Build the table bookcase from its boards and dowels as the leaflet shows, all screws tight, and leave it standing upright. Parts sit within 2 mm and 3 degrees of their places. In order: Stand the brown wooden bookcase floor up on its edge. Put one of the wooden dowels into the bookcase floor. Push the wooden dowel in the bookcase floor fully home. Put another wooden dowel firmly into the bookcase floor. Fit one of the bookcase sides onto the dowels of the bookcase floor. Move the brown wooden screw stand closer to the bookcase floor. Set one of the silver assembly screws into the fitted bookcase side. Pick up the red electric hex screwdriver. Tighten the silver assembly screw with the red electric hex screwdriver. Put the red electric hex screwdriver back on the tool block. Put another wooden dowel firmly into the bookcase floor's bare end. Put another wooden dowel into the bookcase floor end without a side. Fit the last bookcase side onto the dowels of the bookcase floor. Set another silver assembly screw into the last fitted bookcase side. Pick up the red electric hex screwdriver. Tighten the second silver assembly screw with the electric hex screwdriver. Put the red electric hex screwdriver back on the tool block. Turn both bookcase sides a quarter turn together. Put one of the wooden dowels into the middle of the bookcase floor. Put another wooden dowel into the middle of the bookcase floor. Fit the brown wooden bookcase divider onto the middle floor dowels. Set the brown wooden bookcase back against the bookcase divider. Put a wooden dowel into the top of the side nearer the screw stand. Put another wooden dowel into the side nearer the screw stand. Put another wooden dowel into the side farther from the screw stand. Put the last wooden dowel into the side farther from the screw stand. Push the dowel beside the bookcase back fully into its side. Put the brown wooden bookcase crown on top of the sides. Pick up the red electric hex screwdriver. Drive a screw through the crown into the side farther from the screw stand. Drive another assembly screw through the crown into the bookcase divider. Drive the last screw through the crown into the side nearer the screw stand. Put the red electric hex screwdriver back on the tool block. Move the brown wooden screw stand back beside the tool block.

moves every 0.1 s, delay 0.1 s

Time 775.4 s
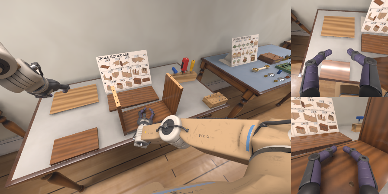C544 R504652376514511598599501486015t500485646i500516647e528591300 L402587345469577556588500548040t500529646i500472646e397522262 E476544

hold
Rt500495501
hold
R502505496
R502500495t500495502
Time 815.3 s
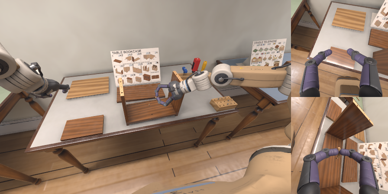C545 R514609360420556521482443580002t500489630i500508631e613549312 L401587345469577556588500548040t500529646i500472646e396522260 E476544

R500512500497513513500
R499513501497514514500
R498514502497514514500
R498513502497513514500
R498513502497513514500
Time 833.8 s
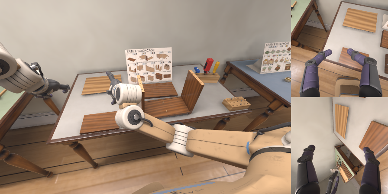C544 R459591358450550571510585447126t500425646i500574647e535597295 L403588345469577557588500548040t500529646i500472646e400522262 E476544

hold
hold
hold
hold
hold
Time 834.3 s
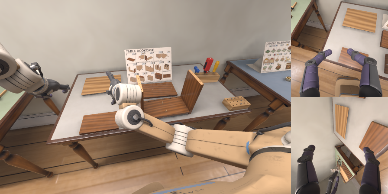C545 R458591357450550571510585447126t500425646i500574647e532596295 L402587345469577556588500548040t500529646i500472646e397522261 E476544

hold
R502500498 L501501499
R501504498e495507494 L501505499e500511502
R501508498e495511495 L501508499e499517502
R501510499e497512498 L500510498e499518502
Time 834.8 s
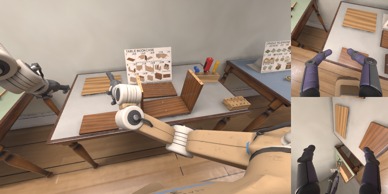C545 R458591357450550571509584447126t500425646i500574647e531597293 L402588345469577556588500548040t500529646i500472646e397524261 E476544

R501507499e498510500 L500507499e499515501
R501504498e498506500 L502504499e500511501
R501500498 Le501506502
hold
hold
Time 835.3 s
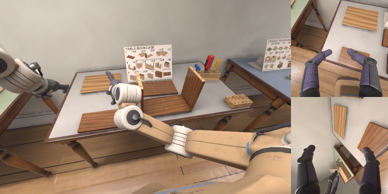C545 R458591357450550571509585447126t500425646i500574647e531596293 L402587345469577556588500548040t500529646i500472646e396524261 E476544

hold
hold
hold
R501497498501499499500
R500497498504497496500
R499496498507494492500
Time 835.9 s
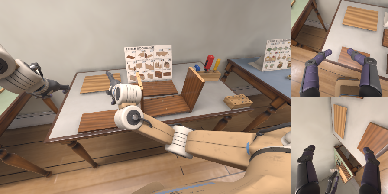C545 R457591357450549571513585450126t500425646i500574647e532596294 L402588345469577556588500548040t500529646i500472646e396524261 E476544

R498495498510492489500e500500501
R497495498513489485500e499500501
R496494497516486481500e501499502
R495493497519484478500e503498505
R494493496521483476500e503498505
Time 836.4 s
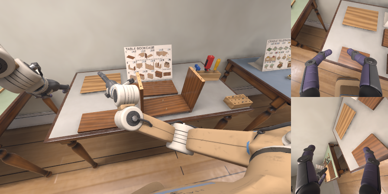C545 R455589357449546572547585479126t500425646i500574647e533595296 L402587345469577556588500548040t500529646i500472646e396524261 E476544

R493495496524481472500e504498506
R492495495527479468500e504498506
R492496495529478466500e505498506
R493497494531476463500e506498507
R492498493533475460500e506497508
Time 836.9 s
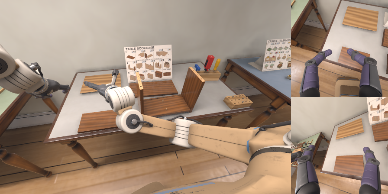C545 R450587355446540574584537541126t500425646i500574647e536593301 L402587345469577556588500548040t500529646i500472646e396524261 E476544

R493501493534475458500e507497508
R493502494536475456500e507497508
R494505494538474454500e508497509
R495507493538474453500e509496509
R496510494538473452500e510496509
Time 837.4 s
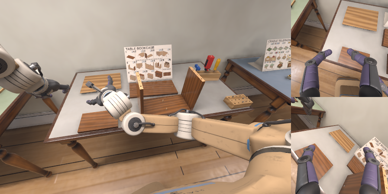C545 R446590352443536574543437564126t500425646i500574647e540590307 L402587345469577556588500548040t500529646i500472646e396524261 E476544

R498512495539473450500e510496509
R500515495539474450500e510496508
R501516496538474451500e510495508
R503518498539474450500e511495508
R505519499537475452500e510495508
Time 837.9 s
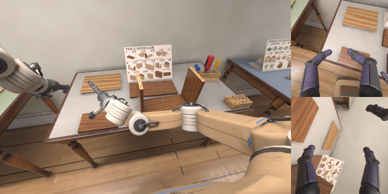C545 R445599351441536572446416498126t500425646i500574647e545586313 L402587345469577556588500548040t500529646i500472646e396524261 E476544

R508521500536475452500e511495508
R510522501535475452500e511495508
R511521502532477455500e510495506
R512521503530478458500e509495506
R513520503528479460500e509494506
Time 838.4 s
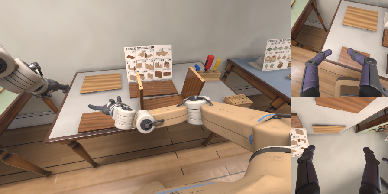C545 R450611353443541571423503436126t500425646i500574647e550582318 L402587345469577556588500548040t500529646i500472646e396524261 E476544

R515519504526480462500e509495505
R515517505524481464500e508496504
R515517505522482467500e507496504
R515515504519484471500e506496504
R514513504516486474500e506497503
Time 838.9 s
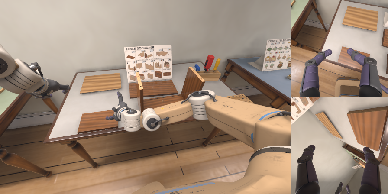C545 R457621355446546571471569433126t500425646i500574647e555578321 L402587344469577556588500548040t500529646i500472646e396524261 E476544

R512511504513489478500e504498502
R511509504511491481500e503498502
R509506502509492485500e503499501
R506504501506494490500
R504502500504497494500
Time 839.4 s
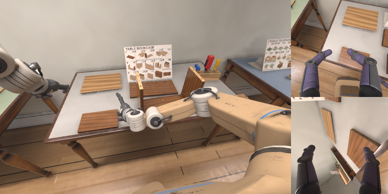C545 R462627357449549571506584446126t500425646i500574647e557577322 L402587344469577556588500548040t500529646i500472646e396524260 E476544

R502500500502499497500
R501499499
hold
hold
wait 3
R499499499
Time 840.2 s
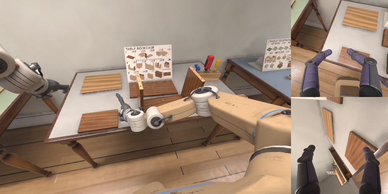C545 R463627358450549571509585448126t500425646i500574647e556576323 L402587344469577556588500548040t500529646i500472646e396524260 E476544

hold
hold
Rt500502500i500497500 L499502498501499497500t500503500i500497500
Rt500513500i500488500 L498506498502497493500t500515500i500485500
L496511499504495488500t500519500i500481500
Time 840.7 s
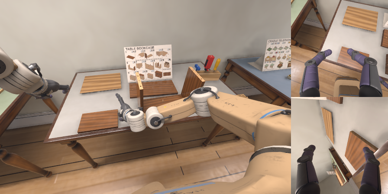C545 R462627358450549571509585448124t500429646i500570647e556577322 L401589344471577557586495550048t500533646i500468647e394526260 E476544

Rt500511500i500490499 L495514499505494485500i500484500
Rt500507500i500490499 L495516499505494484500
Rt500505500i500489500 L496516499505494484500
Rt500505500i500489500 L496516499505494483500t500501500
Rt500505500i500495500 L496516498506494483500
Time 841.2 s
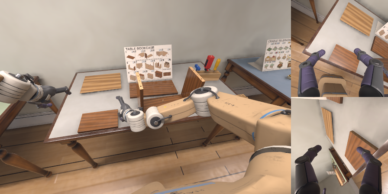C545 R463627358450549571509585448092t500444646i500552647e556577322 L399598345487578561574467558079t500548646i500453647e385535253 E476544

Rt500507500i500496500 L495516498506494484500
Rt500501500i500493500 L495516498505494484500
Rt500515500i500470496 L495516499505494483500
Rt500502500i500499500 L496517499506493483500
Rt500501499i500507500 L496517499506494484500
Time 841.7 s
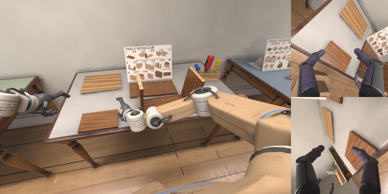C545 R463627358450549571509585448060t500456646i500533645e556577323 L397608345502574568553442562079t500548646i500452647e378546245 E476544

L496516499506494484500
Rt500498500 L495517499505494483500
L496516499505494483500
L496516499506493484500
L496516499506493484500
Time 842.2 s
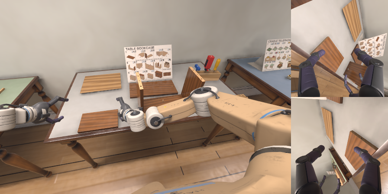C545 R463627358450549571509585448080t500451646i500547646e556577323 L394617345515564575525424560079t500548646i500452647e376558238 E476544

L496517498506494484500
L496517499505494484500
L497515499505494486500
L498511499504495488500
L499508498503496491500
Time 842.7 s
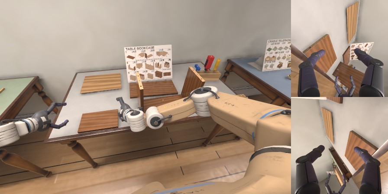C545 R463627358450549571509585448080t500451646i500547646e556577323 L392625345522552582497416554079t500548646i500452647e377568234 E476544

L500505499502498494500
L501502499502499497500
hold
hold
hold
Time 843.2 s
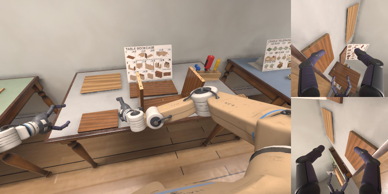C545 R463627358450549571509585448080t500451646i500547646e556577323 L392627345524549584491415552079t500548646i500452647e378571234 E476544

hold
R500507499 L503507499
R499516499499499500500 L504516499
R498522498 L505522499
R499524498 L505523499500500501500
R499523498 L505522499
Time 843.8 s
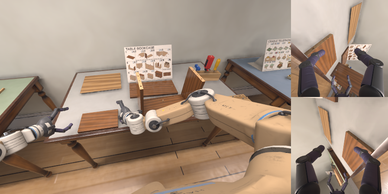C545 R461636358449550570510584447080t500451646i500547646e553580320 L393636345524549584491415552079t500548646i500452647e382575236 E476544

R499519498 L505519499
R499516498 L504516499
R500513499 L502512499
R500509499 L502509499
R501505499 L502505500
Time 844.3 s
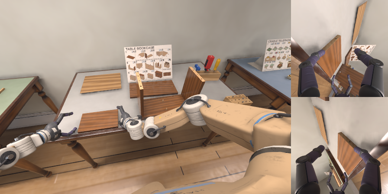C545 R460645357449550570510584447080t500451646i500547646e550583317 L394645345524549584491415552079t500548646i500452647e387580238 E476544

R501502499 L502502500
hold
R501499499
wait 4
L501497499
hold
hold
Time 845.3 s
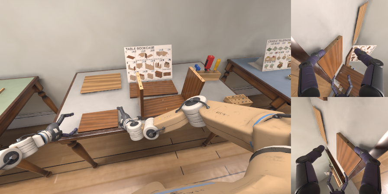C545 R460646357449550570510584447080t500451646i500547646e549584317 L394646346523549584491415552079t500548646i500452647e387580239 E476544

hold
R499498499 L504497499
R494498498 L508497500
R491499497 L511498501
R489499497 L512499501
R489498497500500501500 L514498501
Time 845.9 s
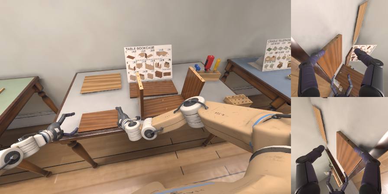C545 R458646357450550571510584447079t500451646i500547646e547584316 L396646346522550584492415552079t500548646i500453646e387581239 E476544

R490497496i500502501 L514498501
L514498501500501497500
Ri500503502 Li500499501
hold
R493497496i500504502 L513499501
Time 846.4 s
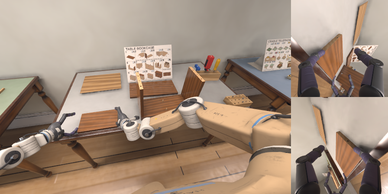C545 R457646357451551571513584448079t500451646i500546646e546584316 L396646346521551584494415553079t500548646i500452646e387580239 E476544

Ri500504501
Ri500505501
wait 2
R492496497 L512496501
R492492497i500506501 L512493502
R492486498i500506500 L512487504
R492481499 L512481505
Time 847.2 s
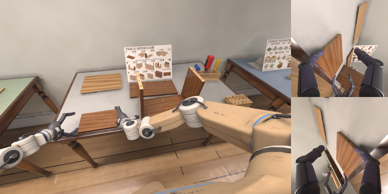C545 R457644358451551571513584448085t500451646i500553647e547583316 L396644346521551583494416553084t500548646i500447646e386579238 E476544

R492475500i500499500 L512476505i500505501
R492470501i500496501 L512472506i500507501
R492466502i500492501 L512467508i500508501
R492460503i500490501 L512462508i500510501
R492460502i500488501 L512462507i500511501
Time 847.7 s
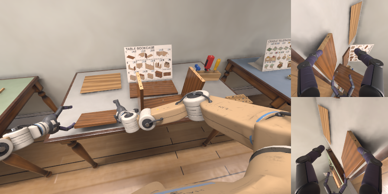C545 R457630360451551571513585448088t500451646i500556646e550578320 L396630349521551583494416553086t500548646i500446646e381572238 E476544

R492463500499501505500i500488501 L511464506i500512501
R492468499i500487501 L512469505i500512501
R492472499i500487500 L512474505i500511500
R492477498i500486500 L512480504i500510500
R493482497i500487500 L512485503i500510500
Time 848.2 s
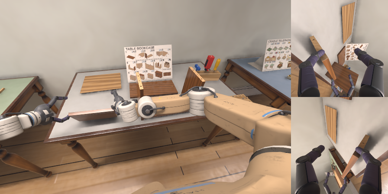C545 R456617362452551571514585448082t500451646i500550646e552576322 L395616351521551583494416553079t500548646i500453646e378565237 E476544

R493487497i500488500 L513489503
hold
Li500506500
Ri500493501 Li500505501
Ri500494501
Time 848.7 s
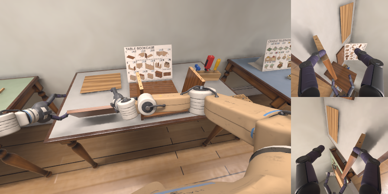C545 R456615362452551571513585448078t500451646i500545646e552576322 L395614351521551583494416553077t500548646i500454646e377564238 E476544

L513497501i500504501
Ri500495501
hold
Ri500495501
Li500505500
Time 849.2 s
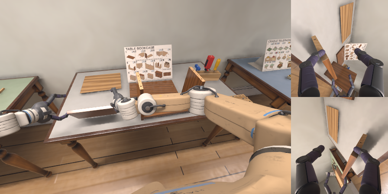C545 R456615362452551571513585448080t500451646i500547647e552576322 L395614351521551583494416553079t500548646i500453647e377564237 E476544

hold
R493495496498500505500 L513497502500501495500
R493496496496500504500i500494500 L513498503499501495500
R493497497494500504500 L513499504497501495500
R493498498492500504500 L513501504495500495500
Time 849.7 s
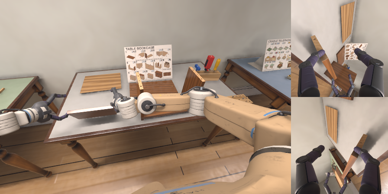C545 R456615363453554569514582445080t500451646i500548647e552577321 L395615352522554581493418556080t500548646i500452646e378563239 E476544

R492499499491500504500 L513501505493500495500
R493499500490500503500 L513502506492500494500
R493499500490500503500 L512501506491500494500
R492500499489501503500 L512502505491500494500
R492500499489501503500i500495501 L513502505491500494500
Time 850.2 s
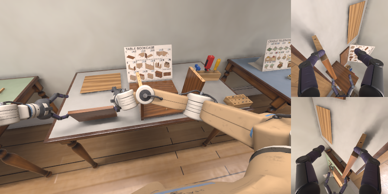C545 R456618364455566560516572433080t500451646i500547647e548580318 L395618353524565572490428569080t500548646i500452646e383559248 E476544

R492500499489501503500 L512503505492499494500
R493500499490501503500 L512502506492499495500
R493499499490501503500i500495500 L513502505492499495500
R493499499490501503500 L513502504492499495500i500505501
R492499499492501503500i500496500 L513502504493499495500
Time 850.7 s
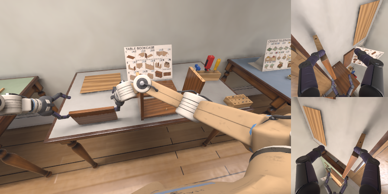C545 R456621366457576548518559422079t500451646i500547647e542579317 L395622355527575560487441580079t500548646i500453646e396553261 E476544

R492499498493501503500 L512499504495499496500
R493498497494502503500 L513497503496499496500
R493498497495502503500 L513501500497499496500i500504501
R492499496 L513503499i500503501
R492499496 L513503499i500502501
